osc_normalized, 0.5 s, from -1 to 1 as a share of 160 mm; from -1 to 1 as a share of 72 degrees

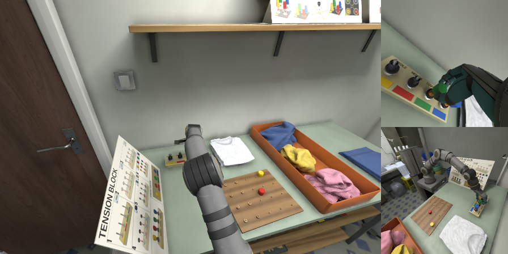R 669 -38 892, -1 1 -100, 98 -22 -1, 20, tips 13 23 104, 20 56 105, 5 56 105. Base. Camera 25 135 1482, 80 -22 -56, -27 -96 0

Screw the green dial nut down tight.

[0.010, 0.001, 0.013, -0.005, -0.003, -0.608, 0.86, 0.000, 0.000, 0.000, 0.000, 0.000, 0.000, 0.000, 0.000, 0.000, 0.000, 0.000, 0.000]
